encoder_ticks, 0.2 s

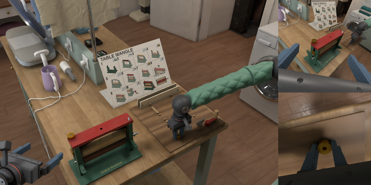R joints 92 46 -104 119 -96 78 -104, 651 -148 24, 0 0 -100, 5 100 0, 29. L joints -45 83 62 119 -47 49 -41, 629 471 365, 53 -76 -37, -82 -58 0, 110. Torso joints 690. Base. Camera 1 536 1032, 64 -45 -62, -58 -81 -1
3091,2574,864,3407,957,2938,870,29,1531,2990,2753,3403,1512,2605,1580,110,690,0,0,2048

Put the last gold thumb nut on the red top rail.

3091,2573,864,3407,957,2938,873,0,1531,2990,2753,3403,1512,2606,1579,110,690,0,0,2048
